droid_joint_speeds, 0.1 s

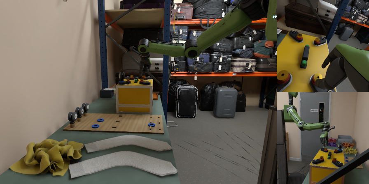R joints 31 48 60 -99 109, 436 -670 270, 16 -18 -97, -69 -73 2, 20, tips 15 22 124, 15 72 125, 6 43 74, -10 40 66. Torso joints 890. Base. Camera 818 463 391, -29 -93 -20, -95 30 0

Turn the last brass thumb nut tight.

[0.16, -0.02, -0.23, 0.08, -0.37, 0.91, 0.005, 0.013, -0.005, 0.005, -0.012, -0.005, 0.000, 0.000, 0.000, 0.000, 0.000, 0.000, 0.000, 0.000, 0.000, 0.00]
